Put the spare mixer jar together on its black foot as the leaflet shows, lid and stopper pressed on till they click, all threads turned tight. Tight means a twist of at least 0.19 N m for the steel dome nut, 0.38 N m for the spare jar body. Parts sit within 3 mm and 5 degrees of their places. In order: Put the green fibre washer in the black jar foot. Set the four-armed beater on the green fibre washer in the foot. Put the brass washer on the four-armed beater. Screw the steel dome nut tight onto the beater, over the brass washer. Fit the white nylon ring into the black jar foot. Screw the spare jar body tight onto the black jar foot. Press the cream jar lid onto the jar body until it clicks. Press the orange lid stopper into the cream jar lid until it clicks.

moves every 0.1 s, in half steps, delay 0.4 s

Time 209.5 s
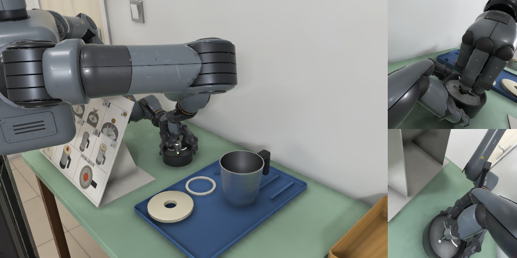C527 R476640499497600500436499577000t521547618i524556624m506552621r486543557e505550405 L481650506502556417400508504088t519503624i529396624m506402626r486457556e400563567

Rt498475505i501515500m500517502r500497507 Lt497484501i499519504m499509500
Rt497465505i502516501m500523503r500500507
Ri502518501m500521503r500500506 Lt501488499i500506500m500502498
Rr500499504 Lt502489498i500502498m500503498
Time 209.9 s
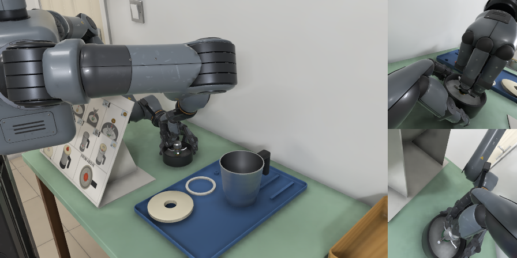C527 R476640499497600500436499577000t519550618i524556625m506551622r486543557e505550405 L481650506502556417400508504088t518503624i529396624m506402626r486457556e400563567

Rt500493500 Lt501515498i501492497m500495499r500503508
Lr500502508
Rt501499501i500499500
Lt500504500i500500499m500500499r500500505
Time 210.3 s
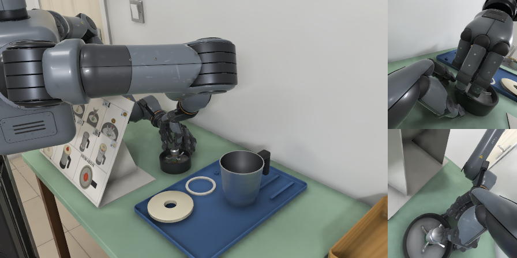C527 R477640499498600500436499577035t516521623i526573625m506572624r487542564e505550405 L480651506501556417400509504058t516486625i527413628m506411626r486457556e400563567

Rt502501501 Lt500505500i500496500m500496500r500501503
Lt500510499i501493501m500490500
Rt502502501 Lt500512498i501491500m500487500
Rt501502500 Li501493499
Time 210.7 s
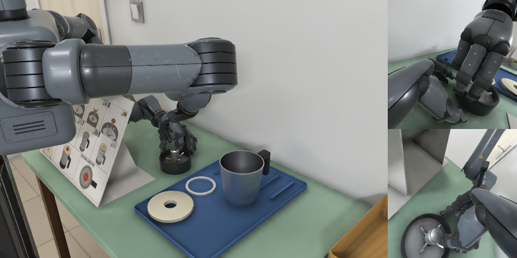C527 R477640499498600500436499577046t516514623i526577625m506577625r487540567e505550405 L480651506501556417400509504077t517499624i528406625m506406625r487459564e400563567

Li500495499
hold
hold
Rt500501500
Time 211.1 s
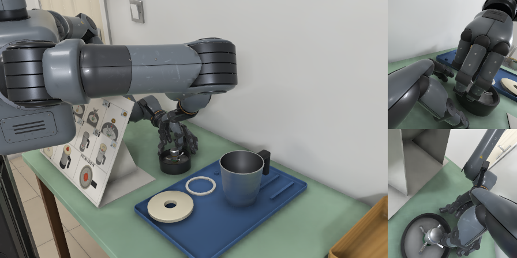C527 R477640499498600500436499577045t517515624i526576625m506577625r487540567e505550405 L480651506501556417400509504091t517507623i528400625m506399625r487460567e400563567

hold
hold
hold
hold
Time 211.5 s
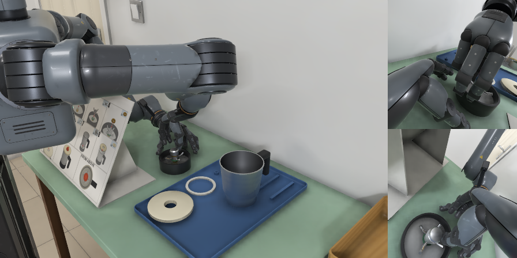C527 R477640499498600500436499577043t517517624i526576625m506577625r487540567e505550405 L480651506501556417400509504096t517513622i529394623m506393624r487460567e400563567

L502492502
Rt500501499 L502488502
L501492484
L499500464
L498506452
Rt500499501 L497506449
L496504451
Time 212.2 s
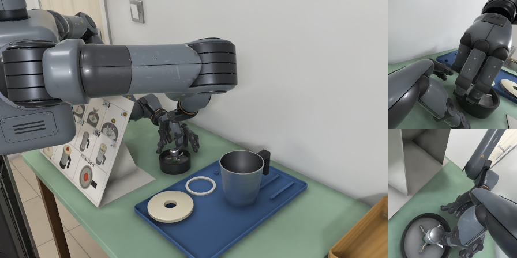C527 R477640499498600500436499577043t517517623i526576625m506577625r487540567e505550405 L481649506502556417400509504096t517513622i529394623m506393624r487460567e400562567

Rm500509501 L498502456
Rm500515502 L499500466
Rm500520503 L499498472t502491502i499508501m500503500
Rm500523503 Lt502489502i499510502m500509500
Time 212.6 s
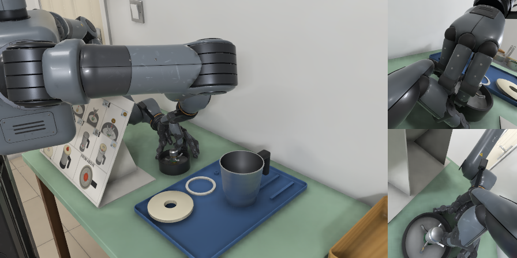C527 R476641498498600499435499576038t516517623i526576625m506567623r487540567e505550404 L480650498501555417400508504096t515513622i529394623m506393624r487460567e399565566

Rm500526503 Li499508501m500512500
Rt501500500m500527503 Lt502497501i500502501m500500501
Rt501500499m500528502 Lt502491502i500504501m500499501r500500498
Rm500529502 Lt502483503i499508502m500503501r500500497
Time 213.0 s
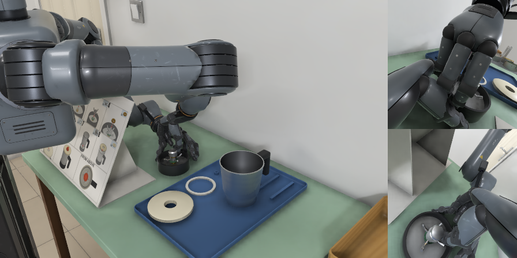C527 R476641497498600499434499575037t516517624i526576625m506563622r487540567e505550403 L480651496499554416400508506094t515508623i529399624m506395624r487460567e401566566

Rm500531502 Lt503478502i499510501m500508500r500500497
Rm500532501 Lr500500497
Rm500533501 Lt503483500i499511501m500505500r500500497
Rm500534500 Lt502494499i500505500r500500497
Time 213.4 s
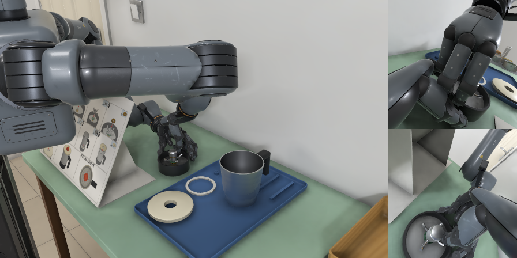C527 R476641496498600499434499575038t517517624i526576625m506567623r487540567e505550403 L480651496499553415401508506085t515503624i528403625m506399625r487460566e401566566

Rm500535500 Lt502499498m500501499r500500497
Rm500535500 Lt502504499i500501499
Rm500535499 Lt502501499i500504499m500503499r500499499
Lt502515500i501494499m500499500r500501506
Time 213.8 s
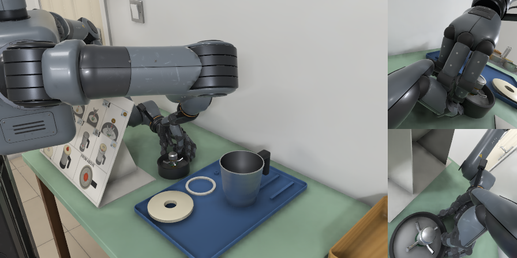C527 R477641496498600499434499575040t517517623i526576625m506570623r487540567e505550403 L480651496500553415400508506058t515485625i527412626m506408625r487460562e401566566

Lt503519499i501490499m500496500r500501506
Lt504518499i501490499r500500506
Lt505511499i500496500
R500500500500500500500 L500500500500500500500
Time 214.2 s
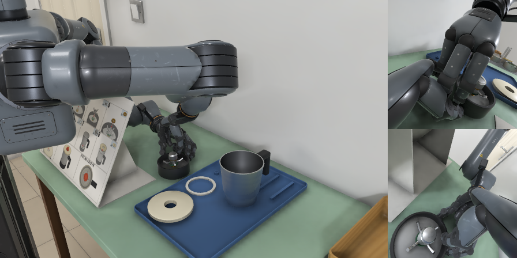C527 R477641496498600499434499575042t517517623i526576625m506574625r487540567e505550403 L480651496500553415401508506058t515488623i527415625m506410624r487459559e401566566

Lt504501500
Rm500521498 Lt502497501
Rm500513499 Lt501495501
Rm500511499 Lt501494501
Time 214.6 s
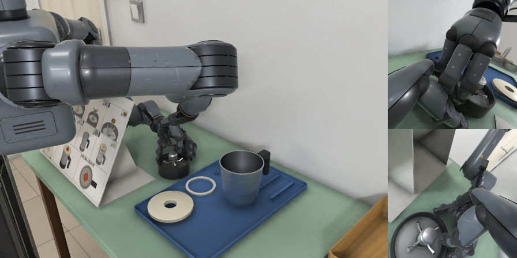C527 R477641496498600499434499575043t517517623i526576625m506576625r487540567e505550403 L480651497499553415401508506086t515508622i528405624m506406624r487460566e401566566

Rm500508500 Lt500493501
Rm500506500 Lt500493501
Rm500504500 Lt500494501
Rm500503500 Lt500495501
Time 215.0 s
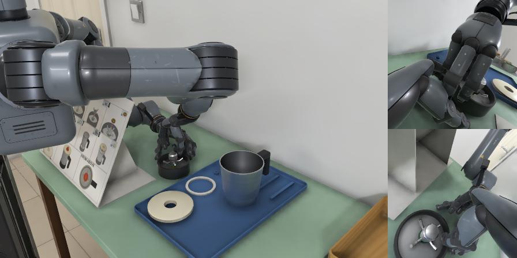C527 R477642495498600499434500575050t517516623i526576625m506590625r487540567e505551402 L479651498499552414401509506086t518508622i528405625m506406624r487460567e401566566

Rt500501501m500503499 L501498494t500499501i500497500m500497500
Rm500496499 L499498506504498500500t500506500i501492500m500491500
Rm500495499 L498496522506498501500t501512498i501490499m500488500
Rm500495500 L498494540506498501500t501512497i501493498
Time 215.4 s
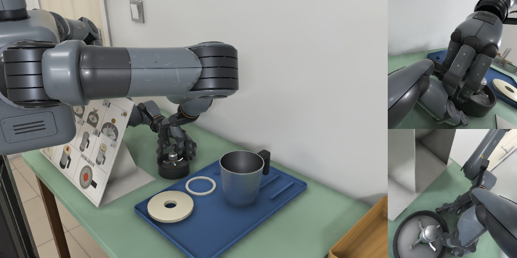C527 R477642495498600499434499575048t517516623i526576625m506586626r487540567e505551402 L479651498500552415401509506080t518502623i528405625m506406624r487460567e401566566

R500496500m500495500 L499494552506498501500t500507498
R500486500500496500500t500504499i500497499m500499499 L499492554504498500500t499502500
R500474498500492498500t500500499i500499500m500498500 L503490553504498500500
R499466494500486498500 L503488551
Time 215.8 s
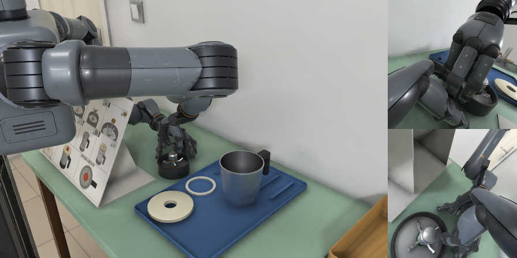C527 R477641496498600499434499575045t517517624i526576625m506581625r487540567e505551402 L479650500500553415401509505094t517507623i529397624m506397625r487460567e400565566

R499462490502482498500t500498500i500501500 L505486553502498500500
R500470480502484498500 L505484551
R499480470500486498500 L509482549
R500490462e503486472 L509482549
